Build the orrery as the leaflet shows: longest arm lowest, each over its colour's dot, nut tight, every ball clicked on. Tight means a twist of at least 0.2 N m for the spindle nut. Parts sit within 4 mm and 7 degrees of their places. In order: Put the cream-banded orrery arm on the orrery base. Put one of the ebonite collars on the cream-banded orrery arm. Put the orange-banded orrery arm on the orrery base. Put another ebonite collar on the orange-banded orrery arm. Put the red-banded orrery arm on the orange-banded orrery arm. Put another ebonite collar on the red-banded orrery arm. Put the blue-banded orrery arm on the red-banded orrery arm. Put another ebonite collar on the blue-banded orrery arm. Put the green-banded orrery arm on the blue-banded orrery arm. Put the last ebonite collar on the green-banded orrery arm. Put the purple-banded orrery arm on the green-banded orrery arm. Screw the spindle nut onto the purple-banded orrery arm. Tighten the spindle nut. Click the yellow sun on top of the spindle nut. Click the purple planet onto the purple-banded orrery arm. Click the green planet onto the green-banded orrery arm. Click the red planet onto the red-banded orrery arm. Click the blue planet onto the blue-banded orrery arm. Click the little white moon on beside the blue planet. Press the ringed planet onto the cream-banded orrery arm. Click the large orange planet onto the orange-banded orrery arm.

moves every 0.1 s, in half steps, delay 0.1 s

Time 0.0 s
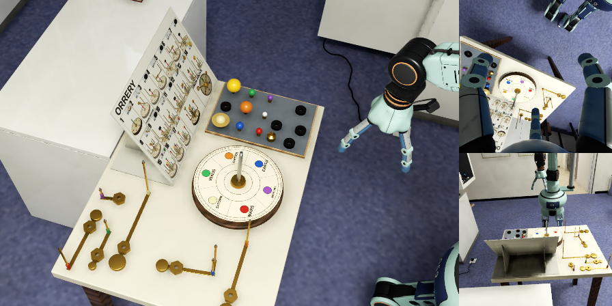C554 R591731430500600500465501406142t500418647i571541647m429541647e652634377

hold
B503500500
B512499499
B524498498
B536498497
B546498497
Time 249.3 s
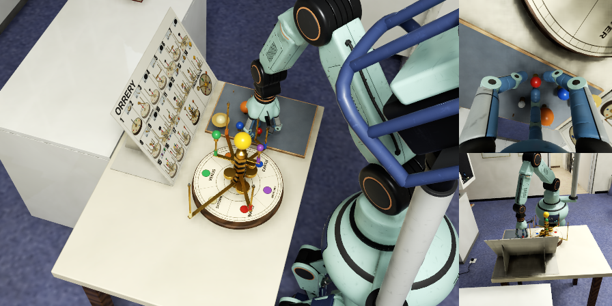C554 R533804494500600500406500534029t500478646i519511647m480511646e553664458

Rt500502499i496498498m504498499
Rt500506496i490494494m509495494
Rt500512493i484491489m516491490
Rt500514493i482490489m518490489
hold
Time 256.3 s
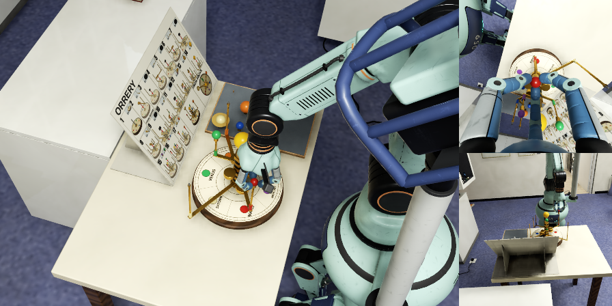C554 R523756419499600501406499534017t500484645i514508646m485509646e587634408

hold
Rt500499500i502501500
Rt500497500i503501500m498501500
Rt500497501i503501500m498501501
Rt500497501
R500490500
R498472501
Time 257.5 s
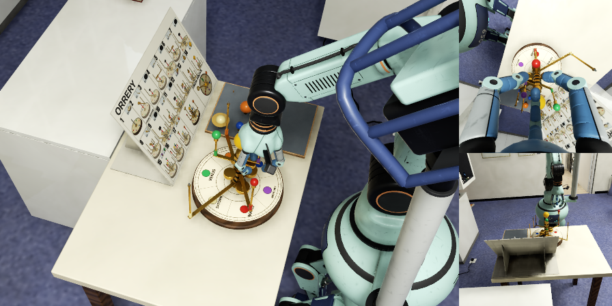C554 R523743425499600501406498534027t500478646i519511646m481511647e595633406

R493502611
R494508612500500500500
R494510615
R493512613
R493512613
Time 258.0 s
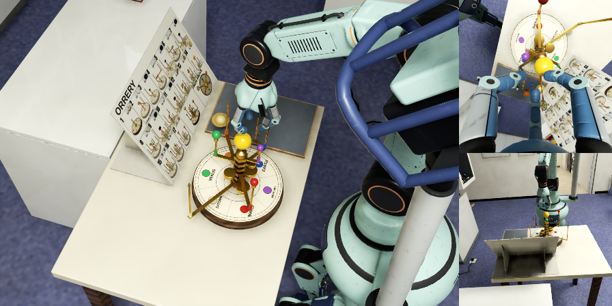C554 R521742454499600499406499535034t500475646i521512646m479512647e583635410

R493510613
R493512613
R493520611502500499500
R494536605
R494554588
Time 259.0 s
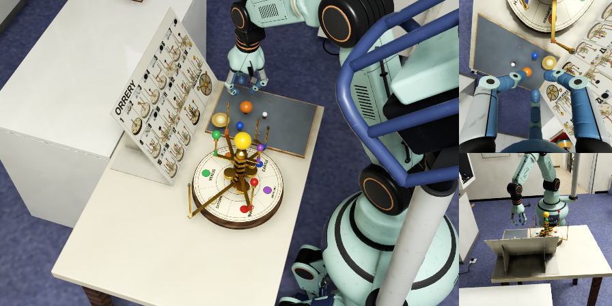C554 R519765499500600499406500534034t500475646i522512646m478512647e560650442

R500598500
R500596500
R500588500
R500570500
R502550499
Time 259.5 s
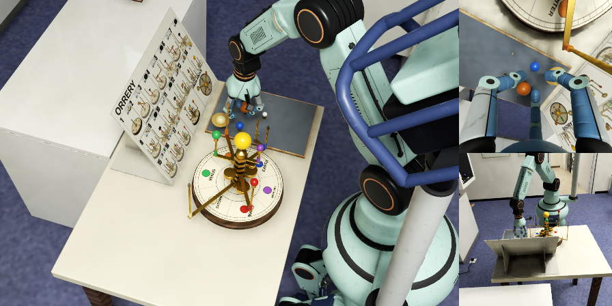C554 R518790499500600499406500534034t500475646i522512646m478512647e551661453

R502524499
R500506500502500499500
hold
hold
R500510497
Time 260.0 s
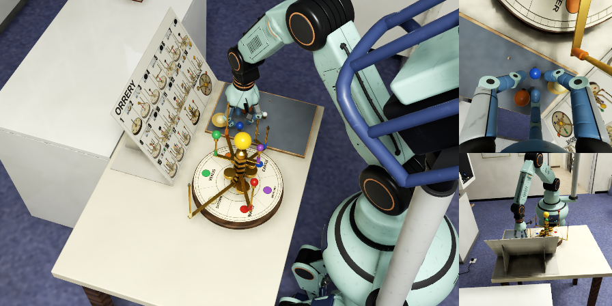C554 R518797499500600500406500534034t500475646i522512646m478512647e549665455

R502520496498502501500
R502526499
R500526500500500500500
R500520500
R500510500
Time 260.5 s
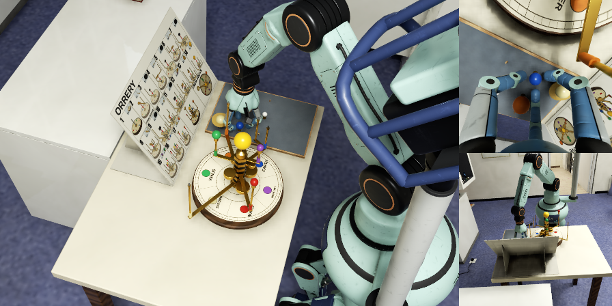C554 R519802498500600500406500535034t500475646i522512646m478512647e547668457

R500504500
hold
Rt500505500i496498500m505497500
Rt500511500i490495500m510494500
Rt500511500
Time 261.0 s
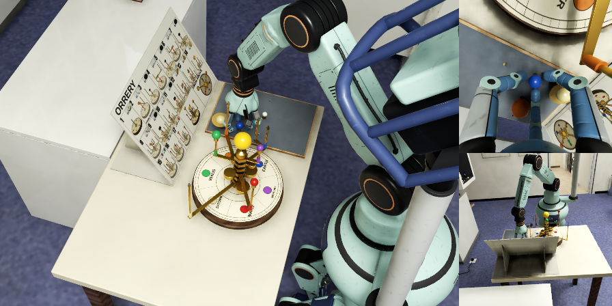C554 R519804498500600500406500535029t500477646i520511646m481511647e547669458

Rt500503499i495498498m505497498
Rt500507496i490494494m511493493
Rt500512492i483490489m518490488
Rt500514493m518490489
hold
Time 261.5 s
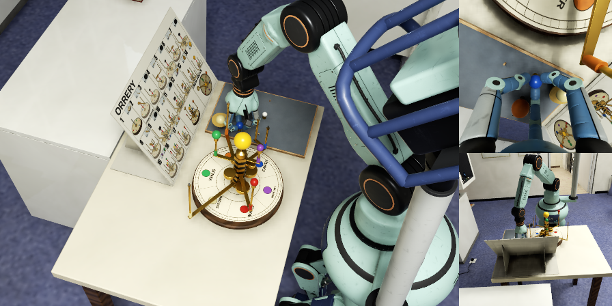C554 R519804498500600500406500535018t500483646i515508646m485508646e547669458

Rt500513494
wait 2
R500484500
R500464500
R502446499
R500436500
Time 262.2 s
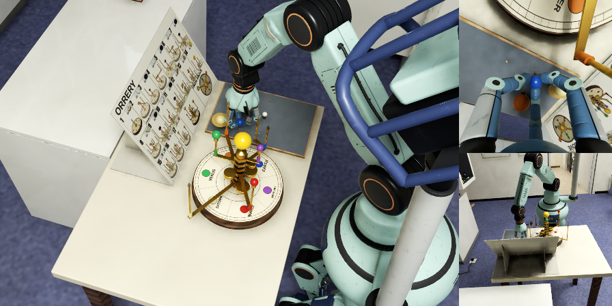C554 R519799498500600500406500535018t500483645i515508646m486508646e548666456

R500430500
R500430500
R500428500
R500428500
R500430497
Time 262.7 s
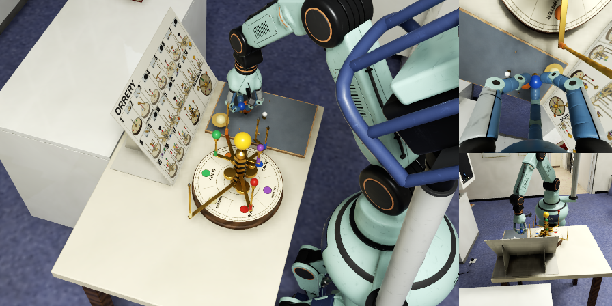C554 R519779498500600500406500535018t500483645i515508646m486508646e554656448

R501432494
R505434487
R511436477
R519434457
R526434437
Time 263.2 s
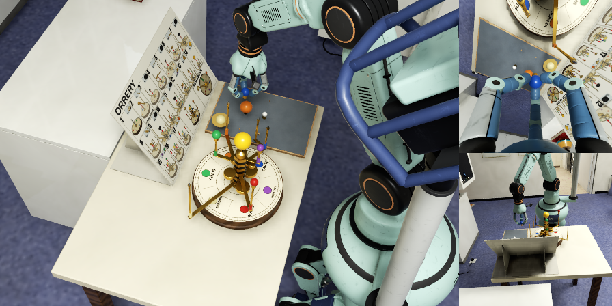C554 R521761494500600500406500535018t500483645i515508646m486508646e562648439

R532444421
R538456409
R540470405
R540482408
R530502432
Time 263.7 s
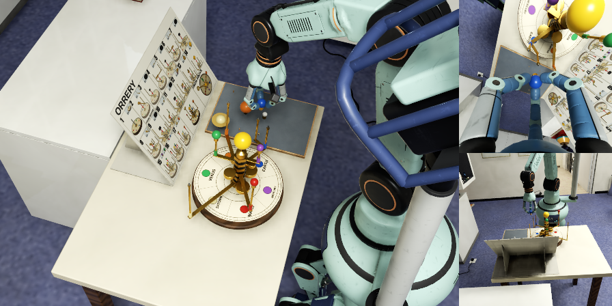C554 R530748472500600501406499535018t500483645i515508646m486508646e576637419

R518520460
R507520483
hold
hold
hold
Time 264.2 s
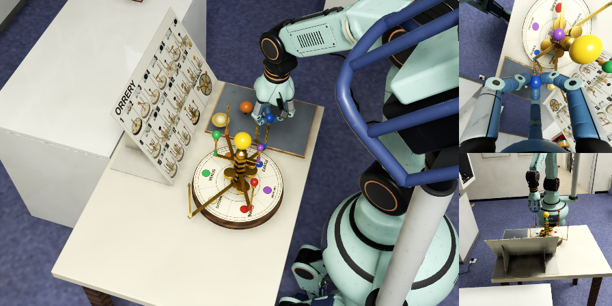C554 R534751464500600500406500535018t500483645i515508646m486508646e581635413

R500502500
R500504500
R500506500
R503506500
R503508500
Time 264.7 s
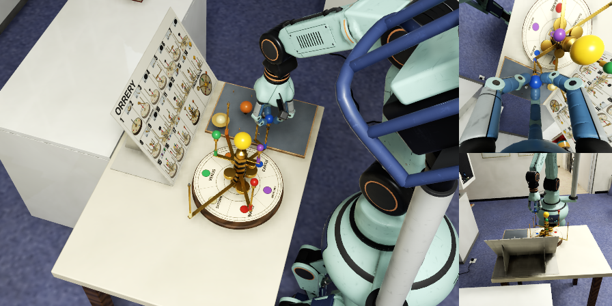C554 R534752464500600500406500535018t500483645i515508646m486508646e580635413

R500510500
R500512500
R500512500
R500508500
Ri484490490m516491490
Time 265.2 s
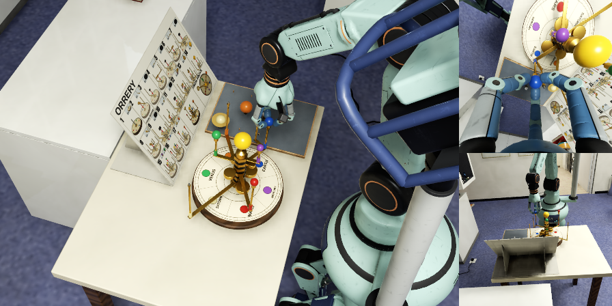C554 R534755464500600500406500535018t500483645i515508646m486508646e579636414

hold
hold
R500506500t500520488i475485482m525486482
R500512500t500527483i467481473m532481474
R500514500t500528482i467481472m533481473
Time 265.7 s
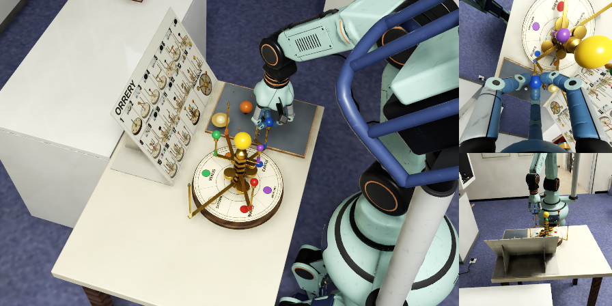C554 R534756464500600500406500535017t500483645i515508645m486508645e579636415

R500514500t500527483i467481473
R500514500
hold
R499502498i467481473m534481471
R499494498
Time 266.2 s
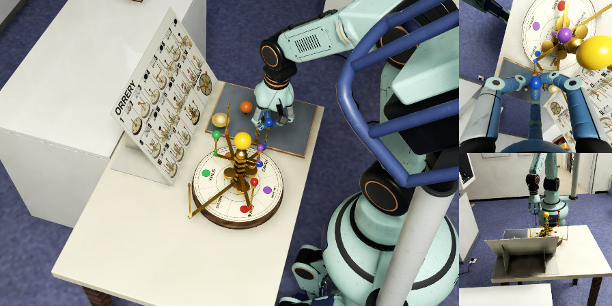C554 R534756464500600500406500535017t500484645i514508645m486508645e578636416

R499494498
hold
hold
R500500500
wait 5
R500500500
hold
Rt500519489i475486483m525485482
R499496498t500506497i492495496m508495496
R499494498t500499500i501500500m499501500
Rt500497500i503502500m498502500
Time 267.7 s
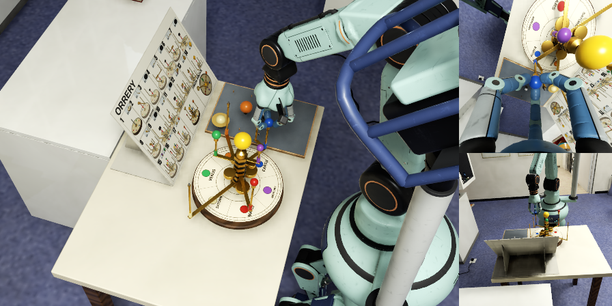C554 R534756464500600500406500535018t500483645i515508645m485508646e578636415

hold
hold
Rt500501500
Rt500501500
R500496500
R500478500
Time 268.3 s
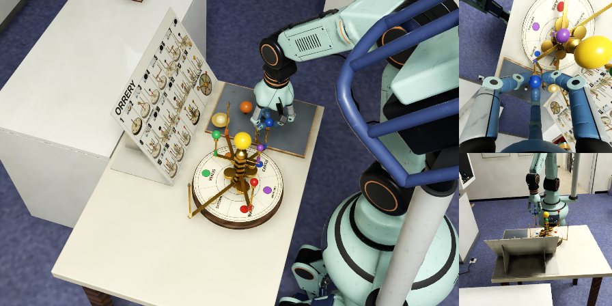C554 R534755464500600500406500535024t500481645i518510645m483510646e579636415

R501460504
R502450520t500498501i501501501m497501501
R503458542t500497501i502501501m497502501
R505504563500500500500t500496501i502501501
R506548574t500499501m501500500
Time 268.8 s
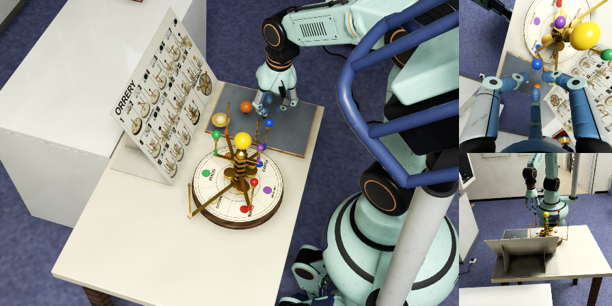C554 R534746470500600500406500535027t500479646i519511646m481511646e581635412

R506568577t500506498i493496497m509495496
R507572579t500501500i499500500m501499500
R509574575t500509497i488493495m512493495
R507576576t500499501i501501501m498501501
R507574576t500507498i492496497m508495497
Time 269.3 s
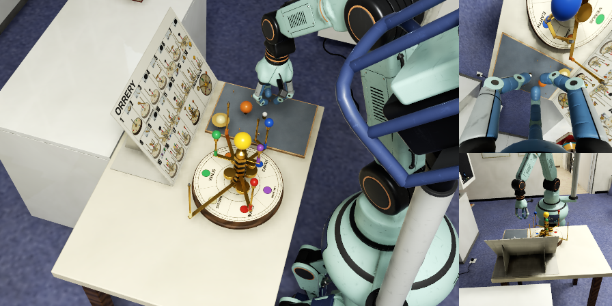C554 R537764491500600499406500535013t500484645i512507644m489507644e570642432

R506576574t500496502i506503503m493504503
R505582565
R505586555t500495502
R503588539
R501584526
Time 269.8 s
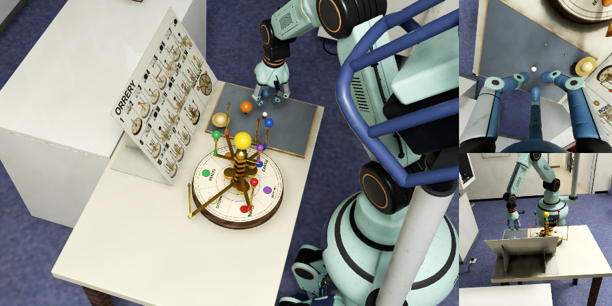C554 R538786508500600499406500535023t500480647i517510646m483510646e562656454

R500568514
R501550504
R500528500
hold
hold
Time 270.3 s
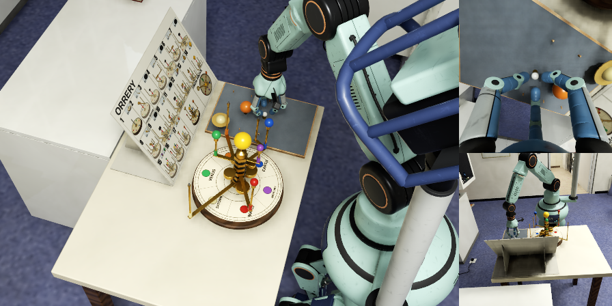C554 R538800511500600500406500535024t500480647i517510646m482510646e558666463

R500500500
R501508502
R503516500
R501520502
R500520500
R500516500
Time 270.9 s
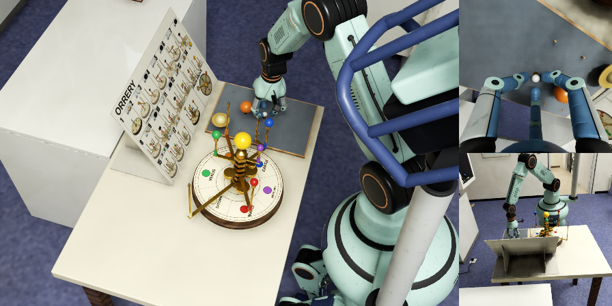C554 R538802511500600500406500535024t500480647i517510646m482510646e557668465

R500510500
hold
hold
Rt500505500i496498500m504498500
hold
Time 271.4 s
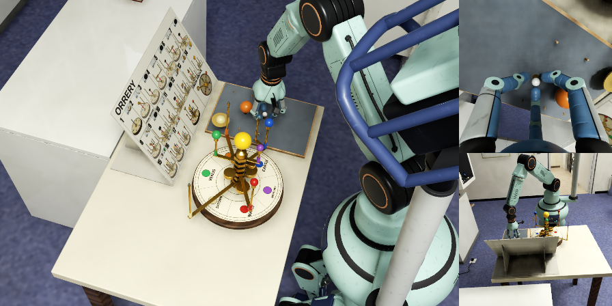C554 R538805511500600500406500535024t500480647i517510646m482510647e557669466

Rt500505500i496498500m504497500
Rt500505500i496498500m504497500
Rt500505500i496498500m504497500
Rt500505500i496498500m505498500
Rt500504497i495497497m505497497
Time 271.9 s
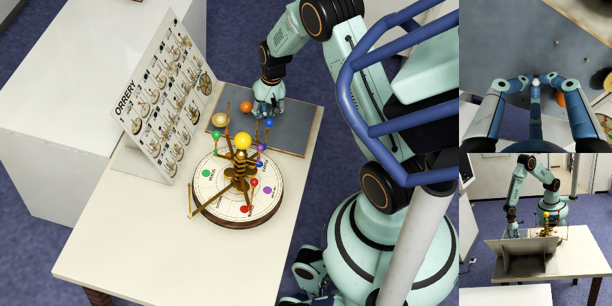C554 R538805511500600500406500535012t500487647i513507647m487507647e557669466

Rt500509494i488493492m512493492
Rt500514491i482490487m518489487
Rt500515492i482490488m518490488
Rt500514493
hold
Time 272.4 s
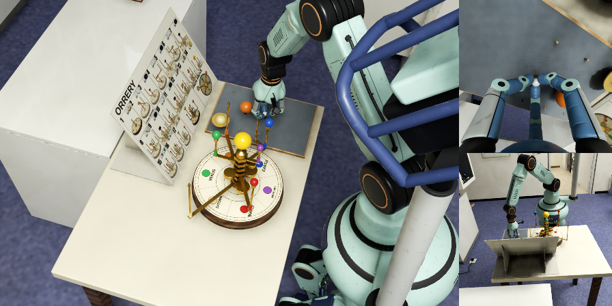C554 R538805511500600500406500535009t500489646i511506646m488506646e557669466

hold
R500482500i483490489
R500464500
R499446496
R499436491500498500500
R497430485500494500500
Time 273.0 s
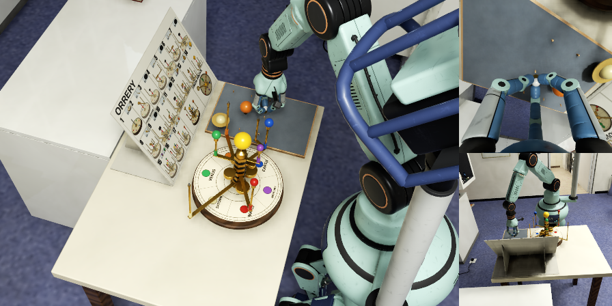C554 R538796510499600500406499535009t500489646i511506646m488506646e558665462

R495428479500492500500
R490420463499486498500
R485414444499480498500
R482414430500474500500
R481420422500470500500
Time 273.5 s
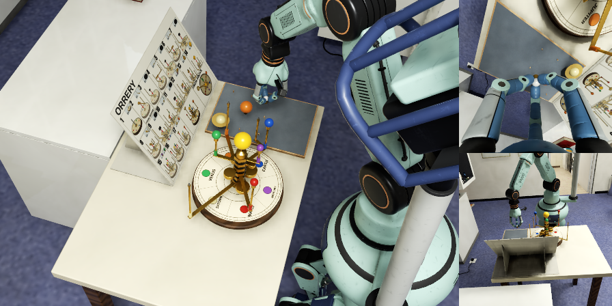C554 R536774500500600501402499522009t500489646i511506646m488506646e563651447

R479426419497470500500
R478426417497470500500
R478428417500468500500
R480436416500468500500
R484468433497476500500
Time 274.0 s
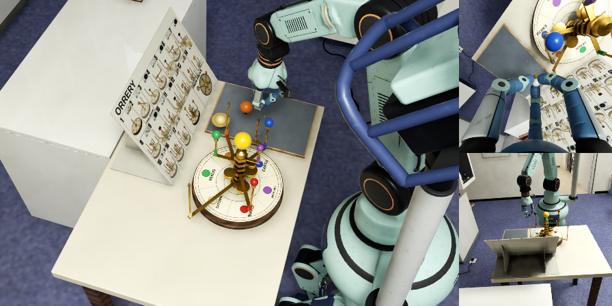C554 R530754478499600502400499494009t500489646i511506646m489506646e572639424

R487498458497484500500
R493508483497492500500
R497504495
hold
hold
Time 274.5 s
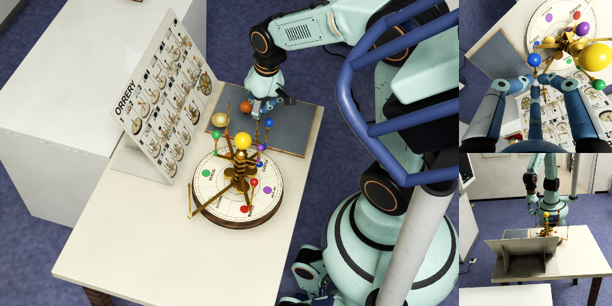C554 R528752470500600501401500484009t500489646i511506646m489506646e575637418

hold
R501502502
R501504502
R500506500
R500506500
R500508500
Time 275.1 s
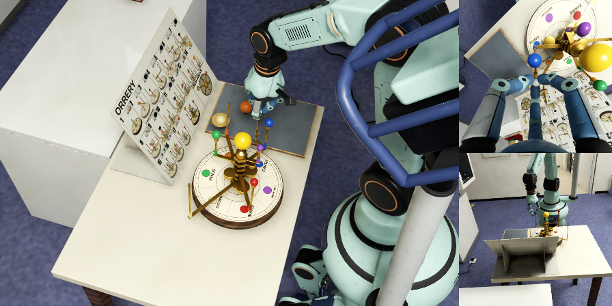C554 R528753470500600500401500484009t500489646i511506646m489506646e575637419

R500510500
R500512500
R500512500
hold
hold
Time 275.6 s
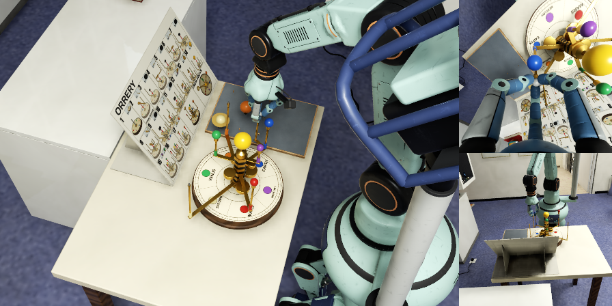C554 R528756470500600500401500484009t500489646i511506646m489506646e574638420

hold
R500506500t500521487i474486481m527485479
R500512500t500528481i467482472m534481470
R500514500t500528480i467481470m534481469
R500516500
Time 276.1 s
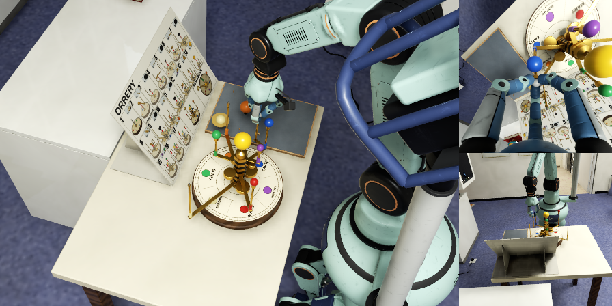C554 R528757471499600501401499484008t500490645i511506645m489506645e573638421

Rt500527481
Ri467481471
R499502498
R499494498
hold
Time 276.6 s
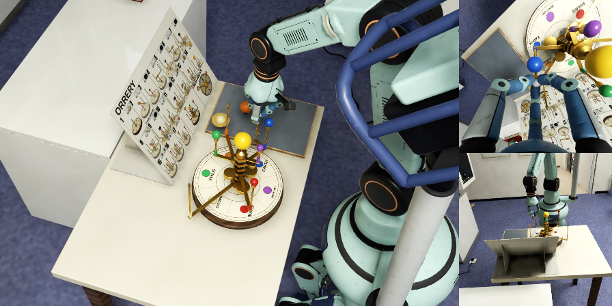C554 R528757471499600501401499484007t500490645i511506645m489506645e573638421

R500496500
hold
hold
R500500500
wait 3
Rt500517489i478487484m522487484
R499496498t500503498i496498498m504497498
Rt500498500i501501500m499501500
Rt500497500i503502500m497502500
Rt500497500i503502500
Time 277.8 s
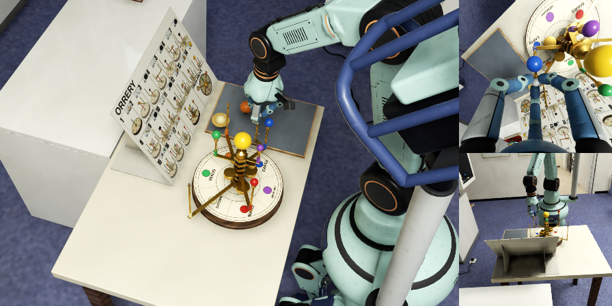C554 R528757470499600500401500484012t500487646i513507646m487507646e573638421

hold
Rt500498500m499501500
Rt500497500i501501500m499501500
Rt500497501i501501501m498501501
Ri501501501
R501492502i501501501m499501501
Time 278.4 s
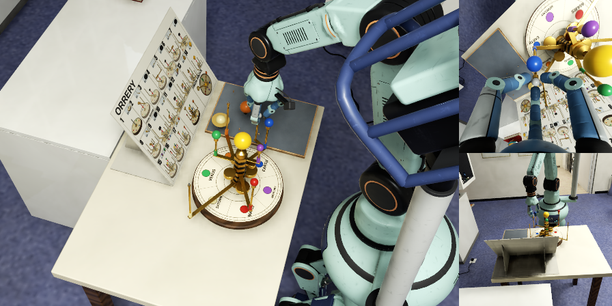C554 R528757470499600500401500484020t500482646i516509646m484509646e573638420

R500472503t500499500
R487464517
R463476548
R443494578
R435504591
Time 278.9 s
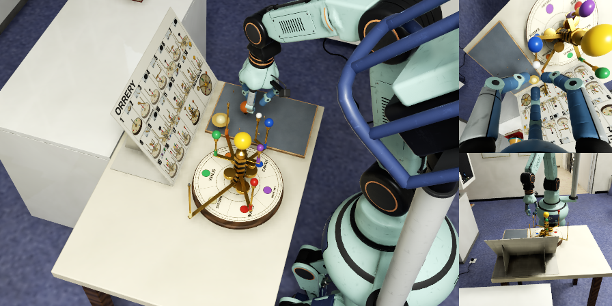C554 R523751477500600500401500484022t500481646i516510647m484509647e573638422

R435506591t500491500i509505500m492505500
R435508591500500500500t500480500i518510500m482510500
R444524580
R459554556
R478578531
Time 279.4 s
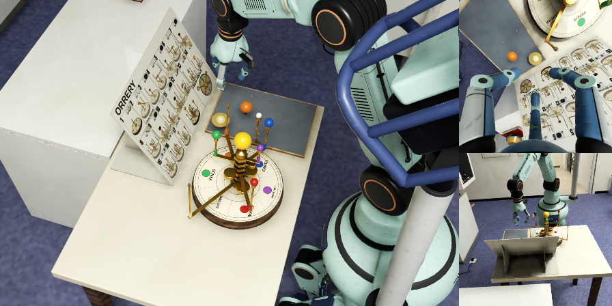C554 R507755500501600499401501484058t500462647i532518647m468518647e558650440

R491590511
R498594501
R502596499
R502596499
R500594500
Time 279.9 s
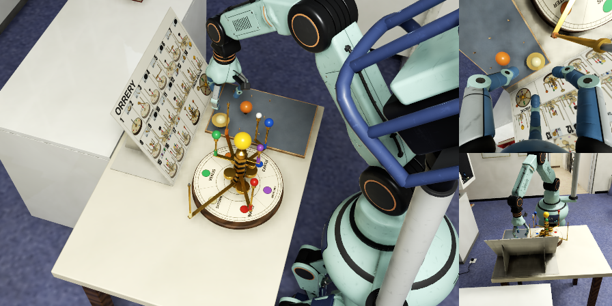C554 R505780503500600499401500484063t500461646i534520647m466519647e549661450

R500586500
R502570499
R502546499
R500522500
R500506500
